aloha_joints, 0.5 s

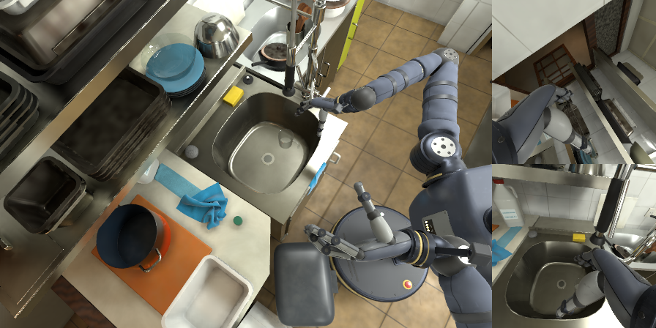R joints 88 119 -80 139 -119 65 -81, 369 -475 1063, 44 24 -87, 48 -88 0, 96, tips 15 -11 123, 21 104 125, 4 105 126, -12 106 121, -27 100 104. L joints 140 26 -90 114 -139 66 7, 468 -72 1499, 48 -86 17, -87 -50 -4, 96, tips 15 12 123, 21 -106 124, 4 -106 125, -13 -107 122, -28 -104 102. Torso joints 688. Camera 597 14 2018, 3 -37 -93, -98 18 -10
[2.449, 0.451, -1.572, 1.988, -2.429, 1.149, 0.120, 1.00, 0.015, 0.012, 0.123, 0.021, -0.106, 0.124, 0.004, -0.106, 0.125, -0.013, -0.107, 0.122, -0.028, -0.104, 0.102, 1.543, 2.084, -1.398, 2.427, -2.081, 1.136, -1.422, 1.00, 0.015, -0.011, 0.123, 0.021, 0.104, 0.125, 0.004, 0.105, 0.126, -0.012, 0.106, 0.121, -0.027, 0.100, 0.104, 0.688]

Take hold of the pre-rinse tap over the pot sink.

[2.452, 0.448, -1.571, 1.978, -2.422, 1.144, 0.113, 1.00, 0.015, 0.012, 0.123, 0.021, -0.106, 0.124, 0.004, -0.106, 0.125, -0.013, -0.107, 0.122, -0.028, -0.104, 0.102, 1.695, 2.457, -1.254, 2.296, -1.477, 1.023, -2.078, 1.00, 0.015, -0.011, 0.123, 0.021, 0.105, 0.124, 0.004, 0.104, 0.125, -0.012, 0.105, 0.121, -0.028, 0.104, 0.103, 0.685]
